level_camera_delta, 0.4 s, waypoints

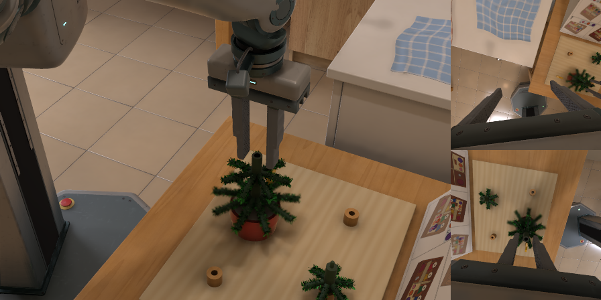R 46 561 640, 3 100 6, -89 0 46, 36. L 158 396 934, 0 100 0, -6 0 -100, 128. Base. Camera 726, 0 65 76, 100 0 0

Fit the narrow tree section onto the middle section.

R508470489500500500500 L500500500500500500500 B500500500
